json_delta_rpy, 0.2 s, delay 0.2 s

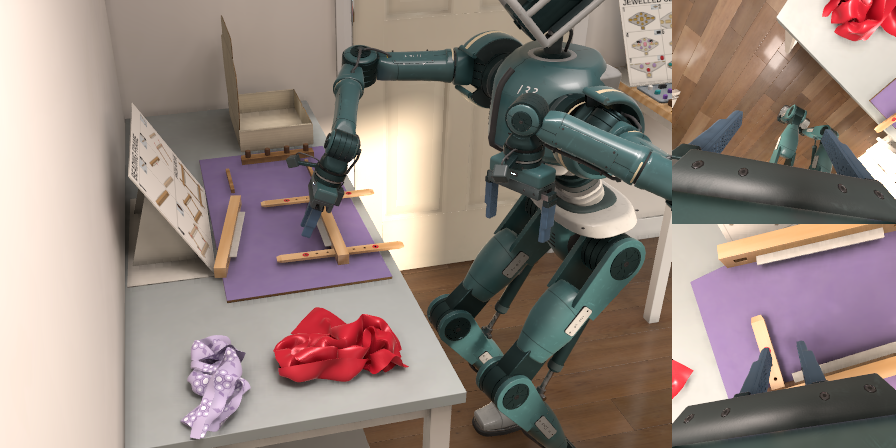R 569 -82 74, 39 -7 -92, -26 -97 -3, 36. L 298 337 247, -1 0 -100, 34 -94 0, 110. Base. Camera 1022 1428 971, -28 -82 -49, -94 34 -2

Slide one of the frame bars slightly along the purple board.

{"right": {"position": {"x": 10.5, "y": -30.4, "z": 2.5}, "rotation": {"roll": 4.6, "pitch": 3.8, "yaw": -13.4}, "grip": 0.35}}
